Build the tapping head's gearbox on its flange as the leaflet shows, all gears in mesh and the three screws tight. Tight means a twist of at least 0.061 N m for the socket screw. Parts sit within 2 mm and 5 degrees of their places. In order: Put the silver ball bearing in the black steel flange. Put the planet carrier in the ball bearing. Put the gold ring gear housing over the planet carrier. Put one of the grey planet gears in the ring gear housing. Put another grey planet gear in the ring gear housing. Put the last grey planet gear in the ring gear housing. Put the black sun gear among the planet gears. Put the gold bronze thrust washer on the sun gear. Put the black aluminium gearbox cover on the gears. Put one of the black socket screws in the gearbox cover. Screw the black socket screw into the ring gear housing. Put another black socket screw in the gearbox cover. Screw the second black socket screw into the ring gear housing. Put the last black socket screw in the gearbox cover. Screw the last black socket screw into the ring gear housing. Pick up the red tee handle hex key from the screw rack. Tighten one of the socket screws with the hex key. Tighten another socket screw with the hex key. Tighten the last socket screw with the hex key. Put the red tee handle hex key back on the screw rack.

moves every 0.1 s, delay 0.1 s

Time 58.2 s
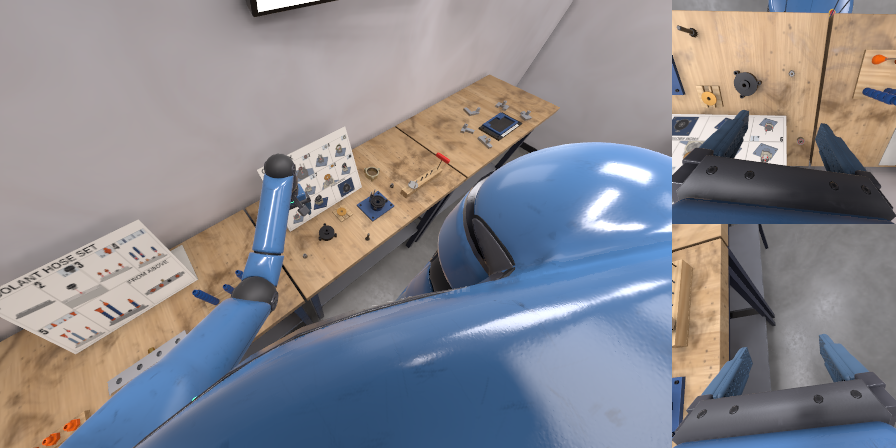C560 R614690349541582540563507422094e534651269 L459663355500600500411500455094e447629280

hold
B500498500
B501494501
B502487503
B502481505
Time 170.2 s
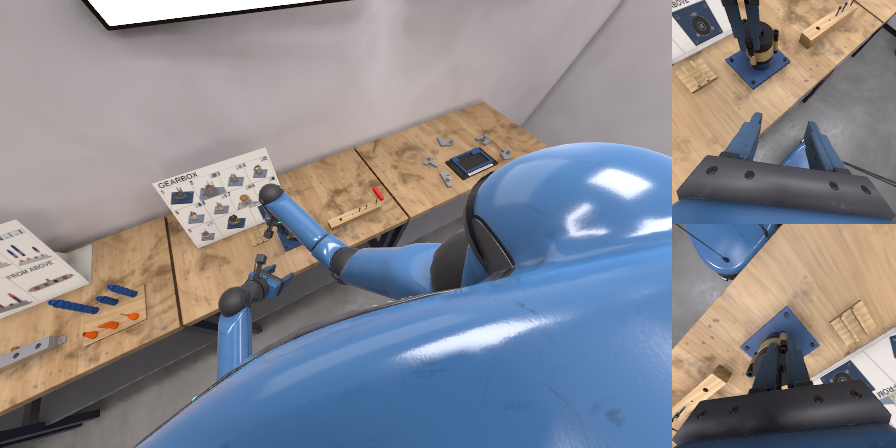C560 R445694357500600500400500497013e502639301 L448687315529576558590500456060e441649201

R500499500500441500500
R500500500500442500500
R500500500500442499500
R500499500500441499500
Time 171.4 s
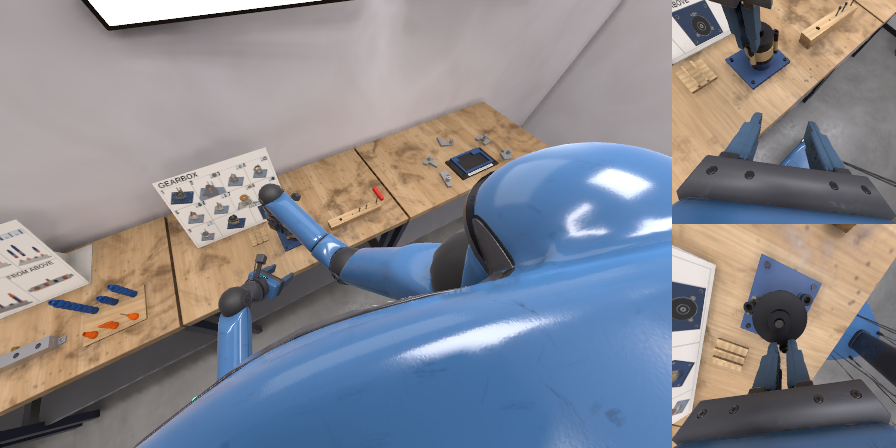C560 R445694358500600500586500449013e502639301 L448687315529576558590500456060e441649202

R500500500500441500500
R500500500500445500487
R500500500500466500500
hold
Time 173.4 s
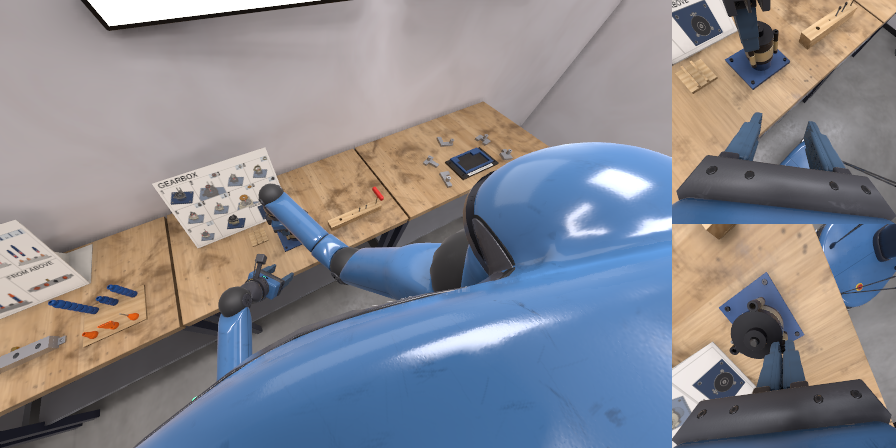C560 R445694357501600500497500400007e502639301 L448687315529576558590500456060e440649201

R499499500500559501500
R499499500500559501500
R499499500500558500500
R499499500500558500500
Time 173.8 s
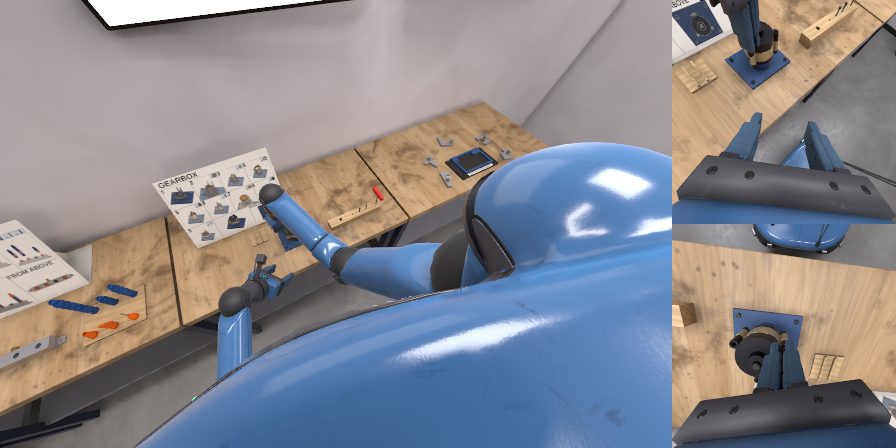C560 R445694357500600500420500440007e502639301 L448687315529576558590500456060e440649202

R499499500501559500500
R499499500501559500500
R499499500500559500500
R499499500500559501500
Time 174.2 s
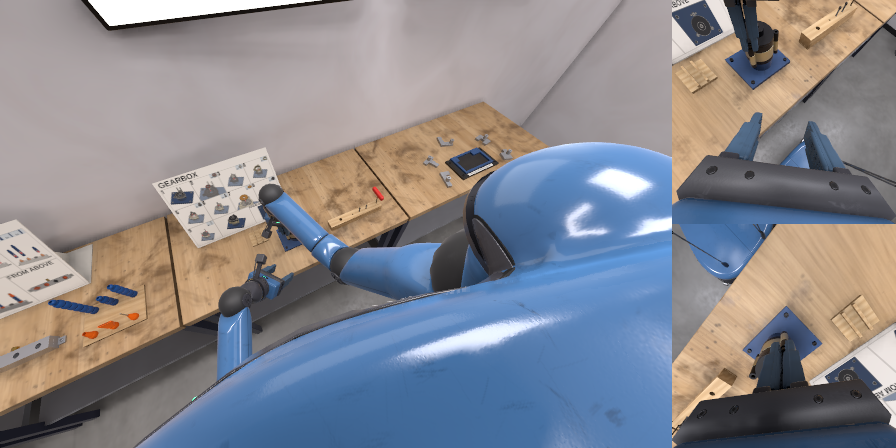C560 R445694357500600500403500525007e502639301 L448687315529576558590500456060e440649201

R500499500500559501500
R500499500500559500500
R500499500500558500500
R500499500500558500500
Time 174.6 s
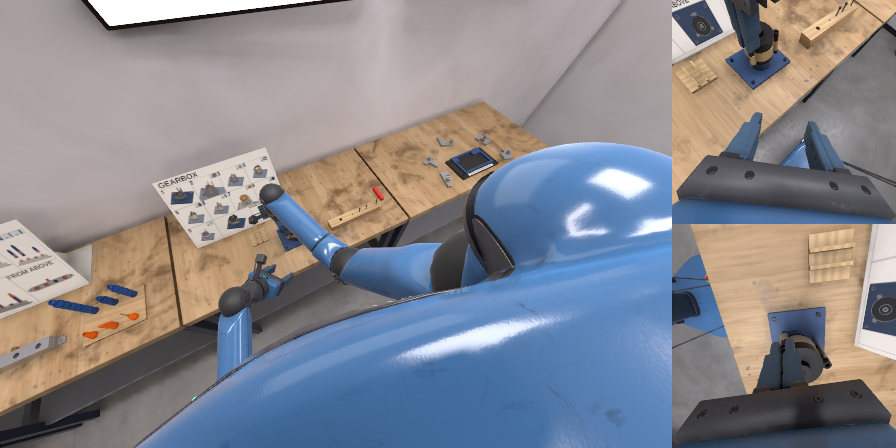C560 R445694357500600499460500592007e502639301 L448687315529576558590500456060e441649201

R500499500500559500500
R500499500500555500500
R500499500500534499500
hold
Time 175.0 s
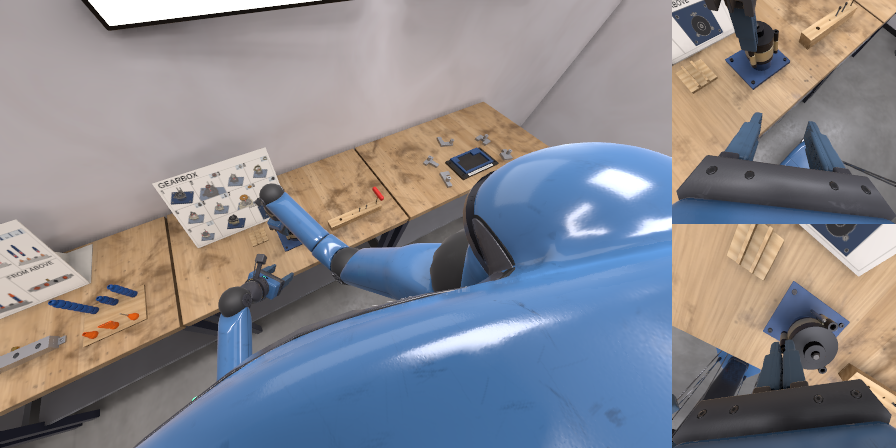C560 R445694358499600500535500594007e502639301 L448687315529576558590500456060e441649201

hold
hold
R500499499501500500510
R500499499501500500507
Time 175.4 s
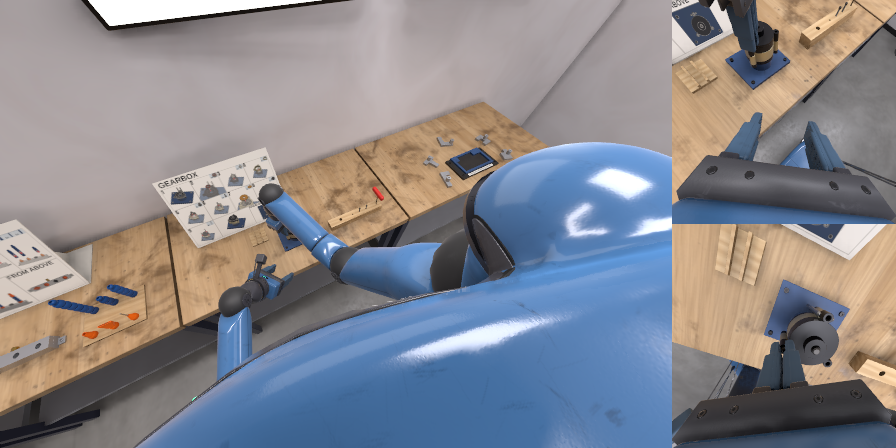C560 R445694358500600500553500585007e502639301 L448687315529576558590500456060e441649201

hold
hold
R500500500499487500500
R500500500499463500500
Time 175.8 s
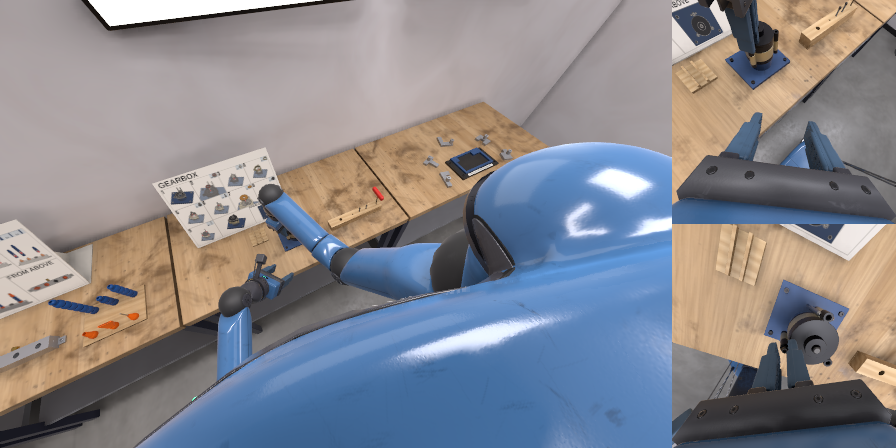C560 R445694358500600501553499585014e502639301 L448687315529576558590500456060e441649202

R500500500500447500500
R500500500500442501500
R501500500500441500500
R501500500500441500500
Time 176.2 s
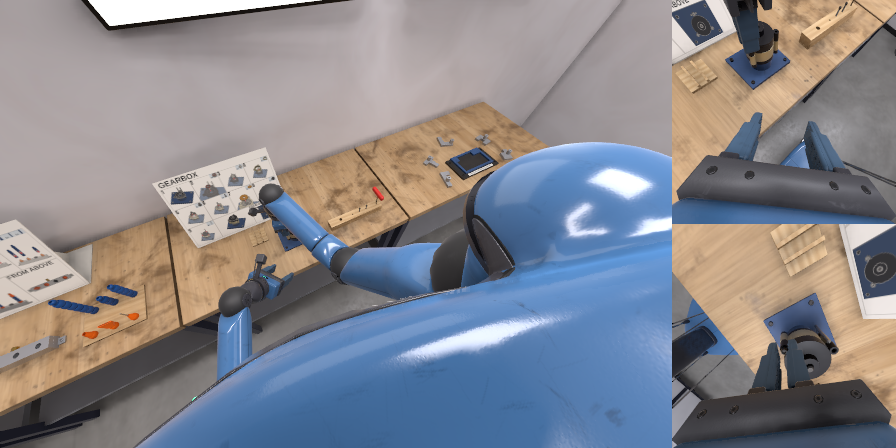C560 R445694358500600500474500597014e502639301 L448687315529576558590500456060e441649201

R500500499500441500500
R500500500500441500500
R500500500500441500500
R500499500500442500500
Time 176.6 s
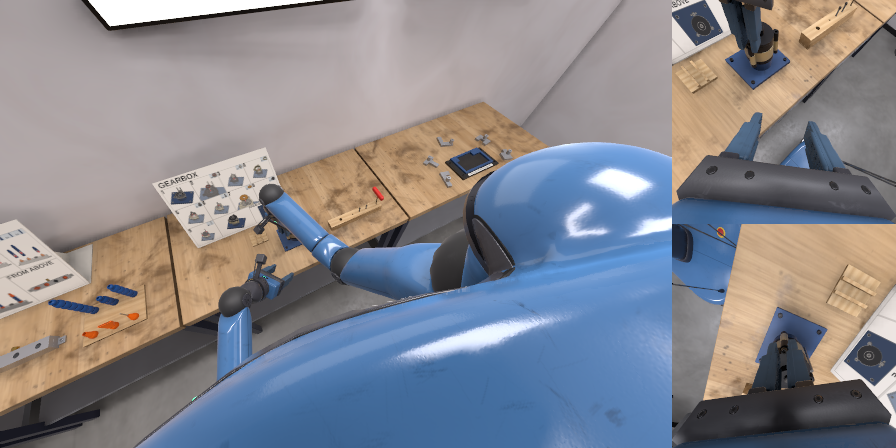C560 R445694358500600500408500540014e502639301 L448687315529576558590500456060e441649202

R500499500500442500500
R500500500500441500500
R500500500500441500500
R500499500500441500500
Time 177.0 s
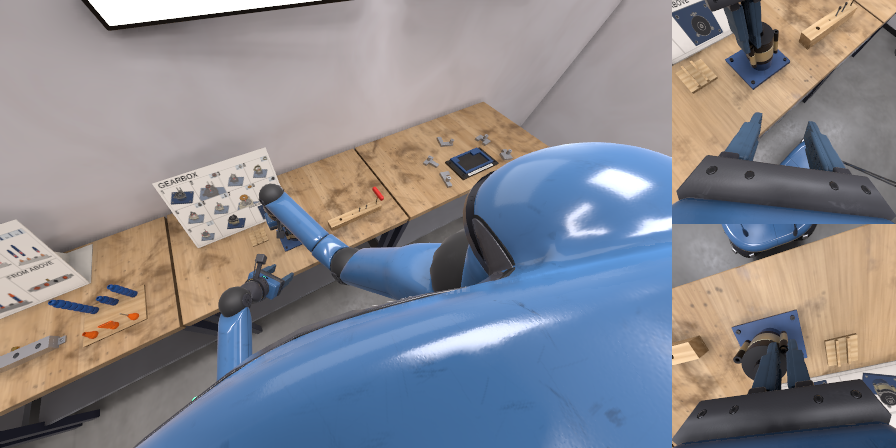C560 R445694358500600500411500453014e502639301 L448687315529576558590500456060e441649202

R500499500500441500500
R500500500500442500500
R500500500500442500500
R500500500500441500500
